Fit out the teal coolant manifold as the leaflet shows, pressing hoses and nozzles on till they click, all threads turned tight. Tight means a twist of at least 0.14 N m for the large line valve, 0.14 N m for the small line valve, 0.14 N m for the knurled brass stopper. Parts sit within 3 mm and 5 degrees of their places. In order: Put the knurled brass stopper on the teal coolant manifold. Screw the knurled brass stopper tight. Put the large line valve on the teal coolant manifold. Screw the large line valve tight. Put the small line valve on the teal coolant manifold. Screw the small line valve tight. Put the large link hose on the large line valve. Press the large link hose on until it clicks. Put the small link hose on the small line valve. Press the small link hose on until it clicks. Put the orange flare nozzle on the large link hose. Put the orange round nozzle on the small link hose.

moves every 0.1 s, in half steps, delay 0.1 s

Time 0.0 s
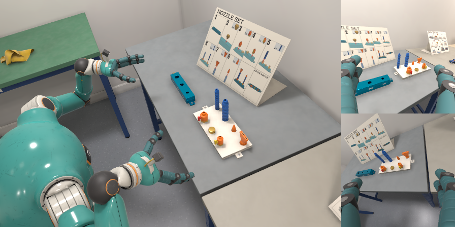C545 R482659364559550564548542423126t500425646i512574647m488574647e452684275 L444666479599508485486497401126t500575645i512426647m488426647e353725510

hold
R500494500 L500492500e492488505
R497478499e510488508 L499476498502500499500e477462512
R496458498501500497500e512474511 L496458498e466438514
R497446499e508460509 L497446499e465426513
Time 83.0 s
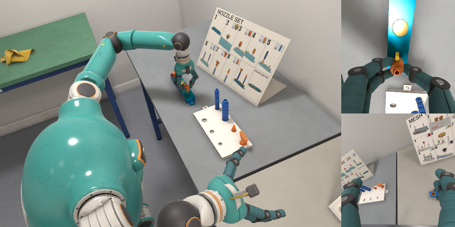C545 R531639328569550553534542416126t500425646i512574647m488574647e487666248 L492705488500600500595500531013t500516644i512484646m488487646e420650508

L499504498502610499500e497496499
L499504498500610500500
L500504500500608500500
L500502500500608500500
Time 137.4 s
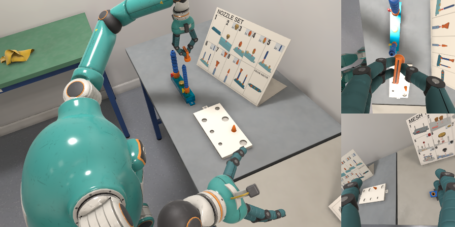C545 R531639328569550553534542416126t500425646i512574647m488574647e487666247 L492658495500600500593500537003t500510644i512490646m488488646e421624502

L447506595
L459504576t500471483i500526485
L474504548
L487502525
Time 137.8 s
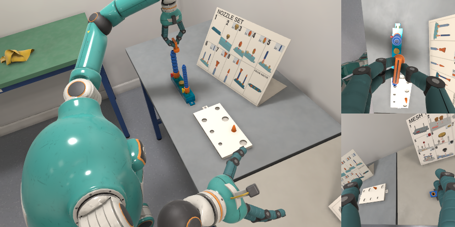C545 R531639328569550553534542416126t500425646i512574647m488574647e487666247 L483659512500600500593500537003t500510644i512490646m488488646e413626504

hold
hold
hold
L493506512499492506500
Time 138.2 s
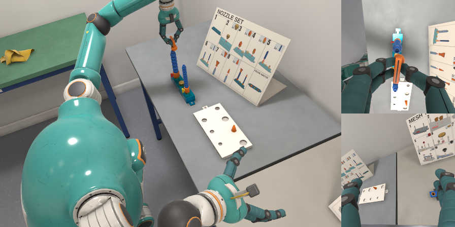C545 R531639328569550553534542416126t500425646i512574647m488574647e487666247 L481660515500600500593500537003t500510645i512490646m488488646e412626504

L489512524496486512500
L491516520496490509500
L496516509499496506500
L498518504
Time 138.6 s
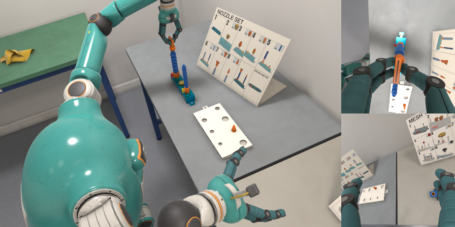C545 R531639328569550553534542416126t500425646i512574647m488574647e487666247 L480662518494600498590506543003t500510645i512490646m488488646e414627504

L500518500
L500516500
L500516500
hold
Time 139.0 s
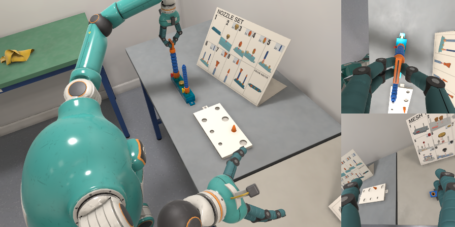C545 R531639328569550553534542416126t500425646i512574647m488574647e487666247 L479665519493600498590507544003t500510645i512490646m488488646e414628505

hold
hold
L500510500
L500518500
L498524501
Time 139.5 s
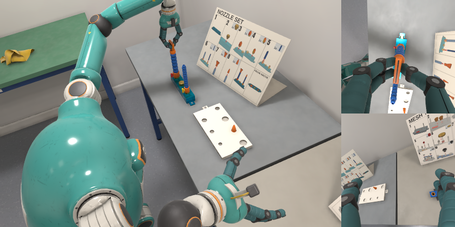C545 R531639328569550553534542416126t500425646i512574647m488574647e487666247 L479667519494600498590507544003t500510645i512490646m488489646e413628505

L499528503
L499530503t500470481i500525487
L499530503
hold
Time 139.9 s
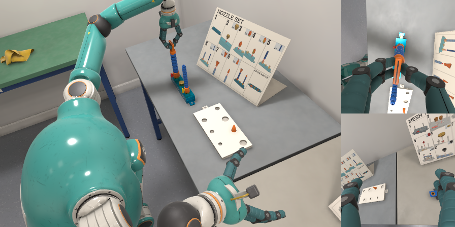C545 R531639328569550553534542416126t500425646i512574647m488574647e487666247 L479667519494600498590506544003t500509644i512490646m488488645e413628505

L499526503
L498516501
L498506501
L501496502
L500490500e502490496
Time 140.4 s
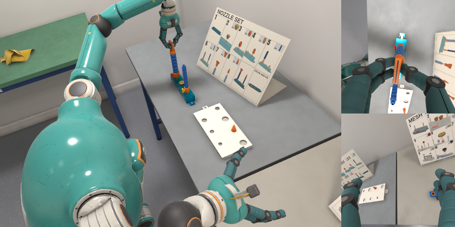C545 R531639328569550553534542416126t500425646i512574647m488574647e487666247 L479667519493600498590507544003t500509644i512490646m488488646e413628505

L500488500
hold
hold
hold
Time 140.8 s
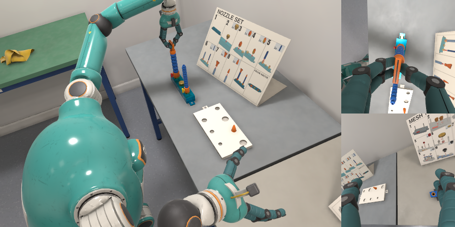C545 R531639329569550553534542416126t500425646i512574647m488574647e487666247 L479667519493600498590507543003t500509644i512490646m488488646e413627504

L499492498t500477487i500520491m500519492
L500496500t500492496i500507497m500507497
Lt500501500i500499500m500499500
Lt500502500i500498500m500498500
Lt500503500i500497500m500497500
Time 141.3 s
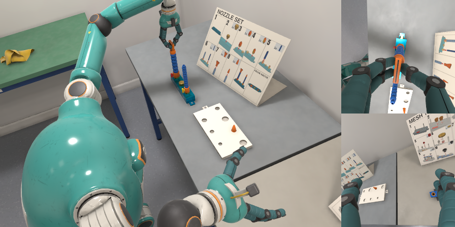C545 R531639328569550553534542416126t500425646i512574647m488574647e487666247 L479666519493600498590507544006t500511645i512489647m488487646e413627504

Lt500503499i500496499m500496499
Lt500509500i500492500m500492500
Lm500494500
L499502498i500495500m500497501
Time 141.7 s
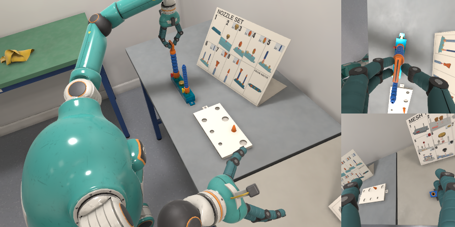C545 R531639328569550553534542416126t500425646i512574647m488574647e487666247 L480666519493600498590507544018t500517645i512483647m488481646e413627504

L499504498
hold
hold
hold
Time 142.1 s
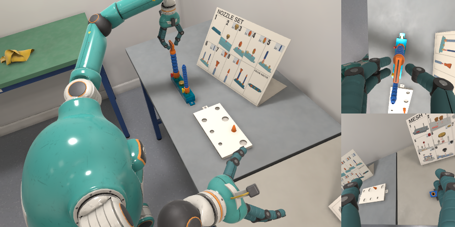C545 R531639328569550553534542416126t500425646i512574647m488574647e487666247 L479666519493600498590507543025t500521645i512479647m488479647e413627504

L501474497500498500500t500505501i500495500m500495500
L504450488501494497500
L520460449506480487500i500496500m500496500
L536488408512464478500t500502500
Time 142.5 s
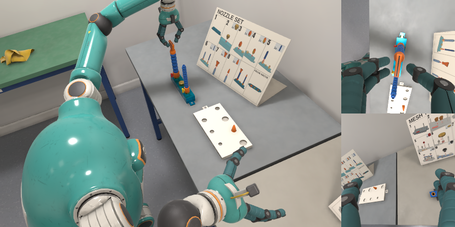C545 R531639328569550553534542416126t500425646i512574647m488574647e487666247 L480660517495600498588505547032t500525646i512476647m488476647e413625504

L544504387512456471500
L546508383508454469500
L549516383503454472500e516490495
L553524386499456477500e538486490
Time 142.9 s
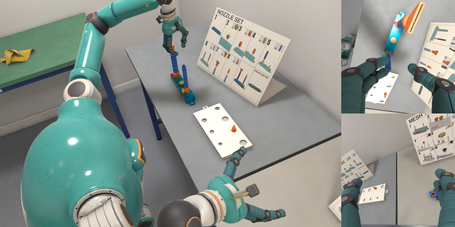C545 R531639328569550553534542416126t500425646i512574647m488574647e487666247 L489660496513599508571485569034t500526646i512475647m488475647e412625504

L557534392495458482500e561494487
L561546399492462488500e579506485
L564556407489466498500e592508477
L567564415486470504500
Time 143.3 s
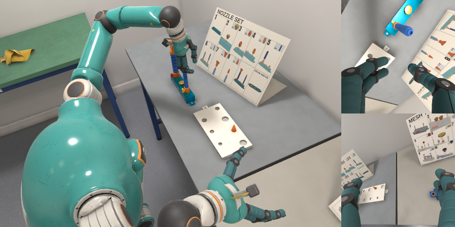C545 R531639328569550552534542416126t500425646i512574647m488574647e487666247 L503669470523597512541479589034t500526646i512475647m488475647e429624500

L568568416485472507500
L568568416487472509500
L568568416489472509500
L567568419489472509500
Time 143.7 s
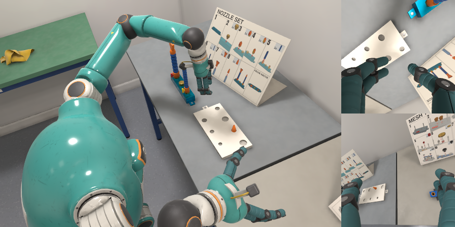C545 R531639328569550552534542416126t500425646i512574647m488574647e487666247 L516682454515599507524489596034t500526646i512475647m488475647e446628493

L567570419489472509500
L563570424489474509500
L551574439492480510500
L538574459495486508500
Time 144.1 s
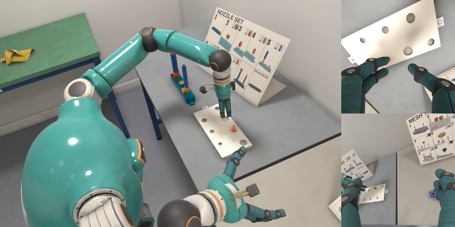C545 R531639328569550552534542416126t500425646i512574647m488574647e487666247 L530697437506600502504498600034t500526646i512475647m488475647e465636479

L524564478497492507500
L513548491499496506500
L506526498
hold
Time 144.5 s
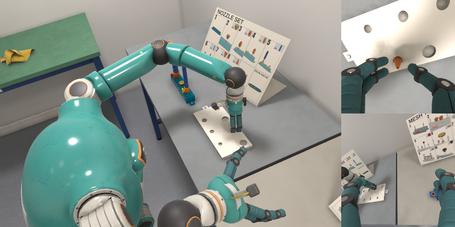C545 R531639328569550552534542416126t500425646i512574647m488574647e487666247 L536710431500600500497500600034t500526646i512475647m488475647e473644470

hold
hold
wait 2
L500498500
hold
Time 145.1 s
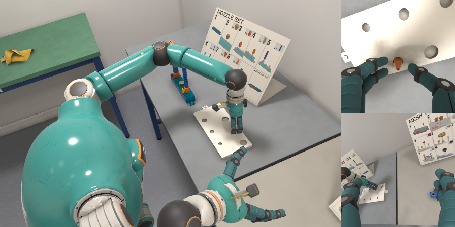C545 R531639328569550553534542416126t500425646i512574647m488574647e487666247 L536712431500600500497500600034t500526646i512475647m488475647e473645470

L500498500
hold
hold
L500514500t500495500i500505500m500506500
L500526500
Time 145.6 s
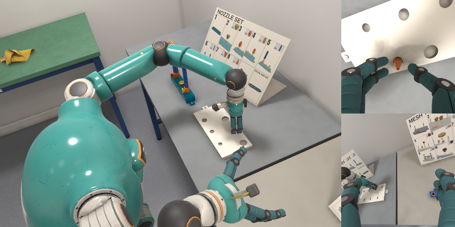C545 R531639328569550553534542416126t500425646i512574647m488574647e487666247 L536712431500600500497500600033t500526646i512475647m488476647e473645470

L500522500t500495500i500505500
L500508500t500495500i500505500m500506500
Lt500495500i500505500m500506500
Lt500495500i500505500m500506500
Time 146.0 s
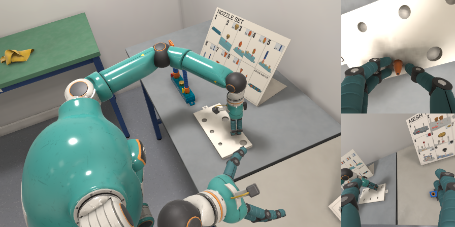C545 R531639328569550553534542416126t500425646i512574647m488574647e487666247 L536715431500600500497500600020t500519646i512482647m488483647e473647470

Lt500495500i500505500m500506500
Lt500495500i500505500m500506500
Lt500495500i500505500m500506500
Lt500497500i500505500m500506500
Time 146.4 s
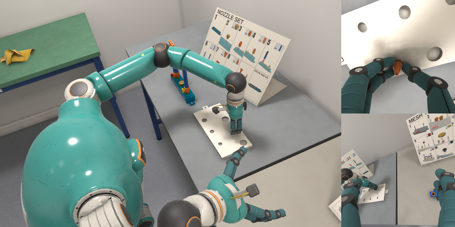C545 R531639328569550553534542416126t500425646i512574647m488574647e487666247 L536715431500600500497500600010t500514646i512486647m488489647e473647470

Lt500500499i500505500m500501500
Lt500487494i500509496m500509495
Lt500475486i500517491m500518490
Lt500467479i500524486m500524486
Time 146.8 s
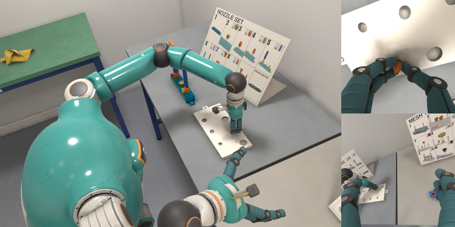C545 R531639328569550553534542416126t500425646i512574647m488574647e487666247 L536715431500600500497500600004t500512645i512489647m488493646e473647470

Lt500469481m500522488
Lt500471482m500522488
Lt500472483i500525486
hold
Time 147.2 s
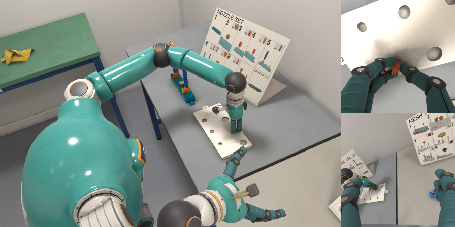C545 R531639328569550553534542416126t500425646i512574647m488574647e487666248 L536715431500600500497500600002t500510644i512489646m488493645e473647470

L499496498
L498474501
L497444502
L486420516e485452514
L476412532e472446527
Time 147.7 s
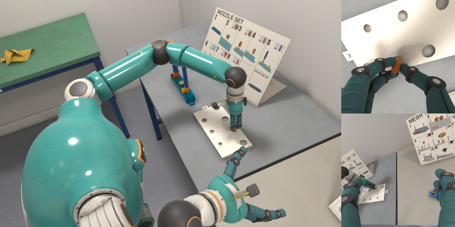C545 R531639328569550553534542416126t500425646i512574647m488574647e487666247 L535707431500600500497500600001t500510644i512488646m488494645e473644470

L460414556
L445422573
L437428583t500473484i500527485m500520489
L436428586
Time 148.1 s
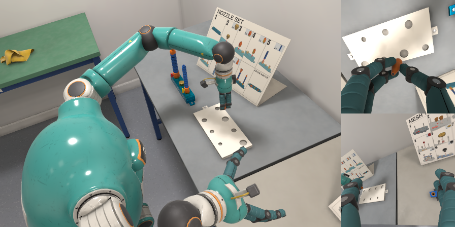C545 R531639328569550553534542416126t500425646i512574647m488574647e487666247 L524687446501600500497500600001t500510644i512488646m488494645e459631484

L436428586
L435430584
L433432585
L434436587
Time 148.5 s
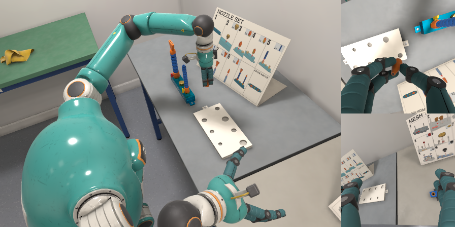C545 R531639328569550553534542416126t500425646i512574647m488574647e487666247 L512674463501600500497500600001t500510644i512489646m488494645e446627492

L433452588
L432474584
L445492566
L463498543
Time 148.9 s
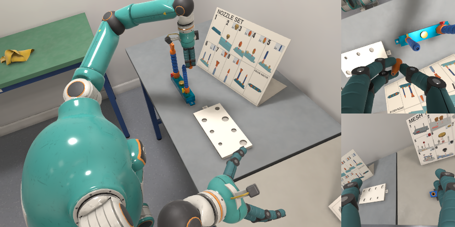C545 R531639328569550553534542416126t500425646i512574647m488574647e487666247 L496665482501600500497500600001t500510644i512489646m488494645e426625501

L482500521501498502500
hold
L500502500501500502500
hold
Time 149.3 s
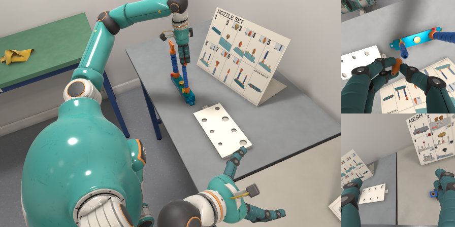C545 R531639328569550553534542416126t500425646i512574647m488574647e487666247 L494665485500600500497500600001t500510644i512489646m488494645e424625502

L499502503497500499500
L493506519482500497500
L487510535468500494500
L488516529472500494500i500528484
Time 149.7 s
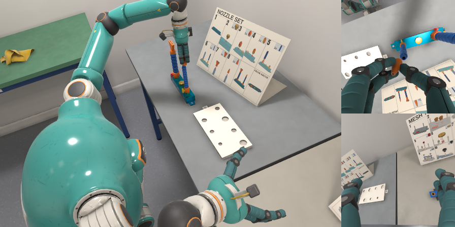C545 R531639328569550553534542416126t500425646i512574647m488574647e487666247 L492666488502599488497512599001t500510644i512489646m488494645e420627503

L494520513
L499520503497500499500
L500520500
L500512500
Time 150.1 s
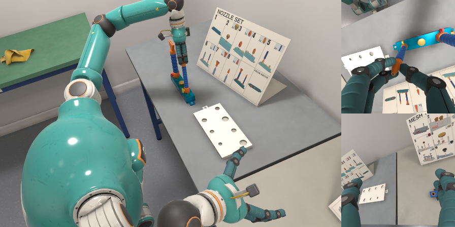C545 R531639328569550553534542416126t500425646i512574647m488574647e487666247 L492671489503598482497518598001t500510644i512489646m488494645e417629504

hold
hold
hold
L500510500
L499518498e498500501
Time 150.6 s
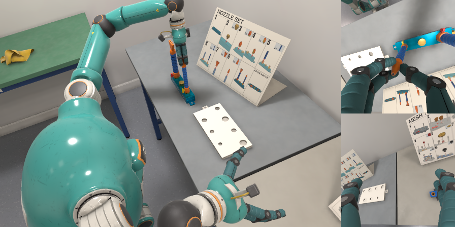C545 R531639328569550553534542416126t500425646i512574647m488574647e487666247 L492671489504598482497518598001t500510644i512489646m488494645e417629504

L499522498e497500502
L500526500t500474485i500528483m500519490e499504503
L500530500t500472483i500524488m500521489e499508503
Le499508503
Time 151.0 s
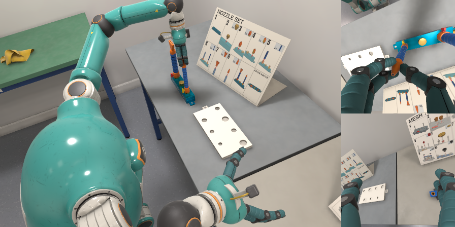C545 R531639328569550553534542416126t500425646i512574647m488574647e487666247 L492671489504598482497518598001t500510644i512489646m488494645e416628504

hold
L500526500
L498518501
L498508501
L498500501
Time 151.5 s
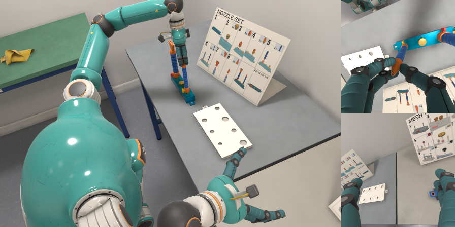C545 R531639328569550553534542416126t500425646i512574647m488574647e487666247 L492671489504598482497518598001t500509643i512488646m488494645e416628504

L498492501
L500492500
L500492500
hold
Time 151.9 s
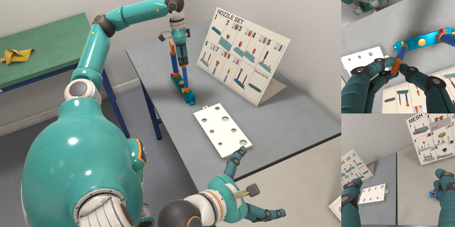C545 R531639328569550553534542416126t500425646i512574647m488574647e487666247 L491671490503598482497518598000t500508643i512487647m488500643e417628504

Lt500473483i500528485m500513493
Lt500479489i500521490
L501496497t500493496i500508497m500503498
L499498498t500501500i500499500m500499500
Lt500502500i500498500m500497500
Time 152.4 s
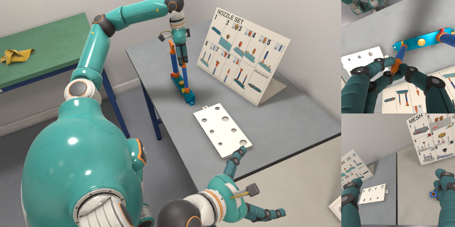C545 R531639328569550553534542416126t500425646i512574647m488574647e487666247 L491671490503598483497518598000t500510644i512486647m488503642e417628504

Lt500502499i500497499m500496500
Lt500503499i500496499m500495500
L500502500t500510500i500491499m500479503
Lt500509502i500492500m500473505
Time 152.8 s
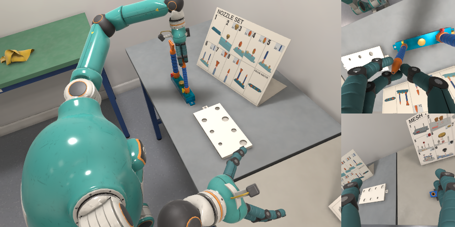C545 R531639328569550553534542416126t500425646i512574647m488574647e487666247 L492670490503598482497518598007t500514643i512481647m488498641e417628504

Lt500505502i500499500m500475505
L500484500t500509501i500495500m500477503
L499460498t500516501i500488500m500484501
L492450479506494494500t500523500i500479500m500483500
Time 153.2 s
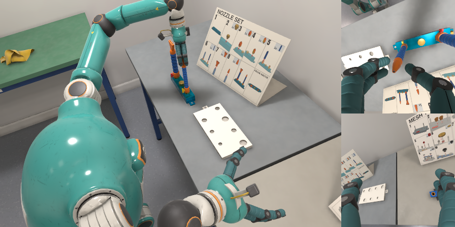C545 R531639328569550553534542416126t500425646i512574647m488574647e487666247 L491666490503598482497518598037t500526645i512474647m488469647e418627504

L478458455512486490500
L465474430518480484500
L458490413522478479500m500497500
L456500409523476476500
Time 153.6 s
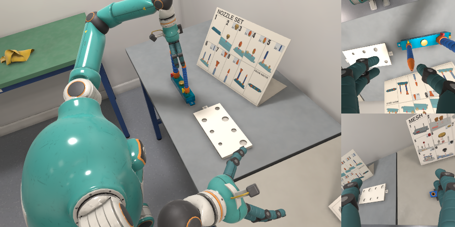C545 R531639328569550553534542416126t500425646i512574647m488574647e487666247 L485660476516599497485506599068t500543645i512458647m488458646e409624504

L458502413520476475500
L468502431515482479500
L476502451509488485500e496486493
L487502475503492493500
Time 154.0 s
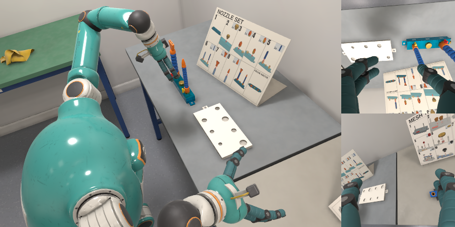C545 R531639328569550553534542416126t500425646i512574647m488574647e487666247 L478660461531594512472497596069t500544645i512457647m488458646e406621503

hold
L502498499500500500500
hold
hold
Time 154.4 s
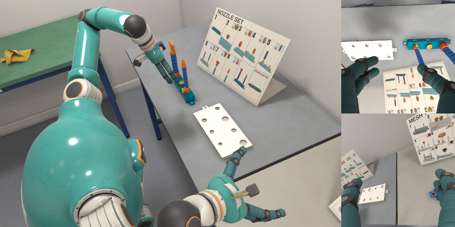C545 R531639328569550553534542416126t500425646i512574647m488574647e487666248 L478660460532594513470496595069t500544645i512457647m488458646e406620502

hold
hold
hold
hold
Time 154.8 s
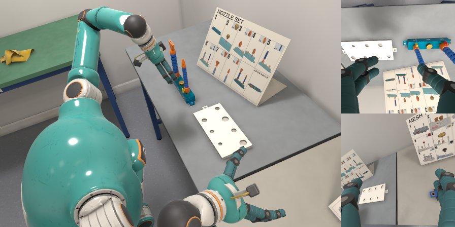C545 R531639328569550553534542416126t500425646i512574647m488574647e487666248 L478660460532594513471496596069t500544645i512457647m488458646e406620502

hold
hold
hold
hold
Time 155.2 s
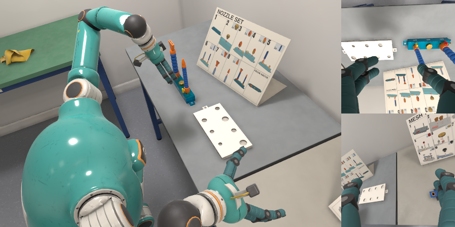C545 R531639328569550553534542416126t500425646i512574647m488574647e487666248 L478660460532594513471496596069t500544645i512457647m488458646e406620502

done
